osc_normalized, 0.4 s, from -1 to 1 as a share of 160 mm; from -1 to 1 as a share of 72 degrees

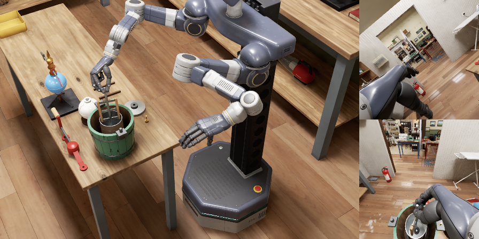R 607 -99 341, 12 56 -82, 97 -22 -1, 2, tips 15 35 124, 24 52 126, 6 53 125, -10 43 56, -22 42 51. L 470 398 401, 46 -8 -88, -87 15 -47, 96, tips 15 12 123, 21 -106 124, 4 -106 125, -13 -107 122, -28 -104 102. Base. Camera 1058 1324 1606, -35 -62 -71, -86 51 -2

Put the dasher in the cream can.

[-0.003, 0.015, -0.390, -0.021, -0.006, -0.006, 1.00, 0.000, 0.000, 0.000, 0.000, 0.000, 0.000, 0.000, 0.000, 0.000, 0.000, 0.000, 0.000, 0.000, 0.000, 0.000, 0.000, 0.000, 0.000, 0.000, 0.000, 0.000, -1.00, 0.000, 0.000, 0.000, 0.000, 0.000, 0.000, 0.000, 0.000, 0.000, 0.000, 0.000, 0.000, 0.000, 0.000, 0.000, 0.000, 0.000, 0.000]
